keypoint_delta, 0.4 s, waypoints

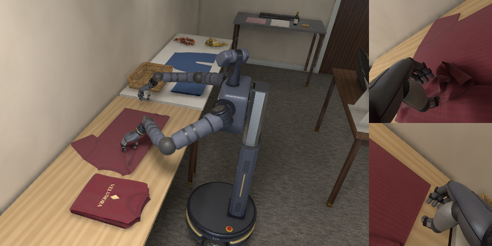R -258 1124 1959, 1 100 0, -96 1 27, 29, tips 15 24 124, 21 69 125, 4 69 125, -13 70 122, -28 71 109. L -298 1196 1482, -7 100 -1, 99 7 11, 42, tips 14 -18 124, 22 -75 126, 3 -75 126, -13 -75 122, -28 -77 109. Base. Camera 1254, 2 56 83, 100 -4 0

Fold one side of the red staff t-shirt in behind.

R500500500504500499496500501t500500500i500500500m500500500r500500500l500500500 L508515505478501503493494481t501499501i499501500m500501500r500500500l500500500 B500500500
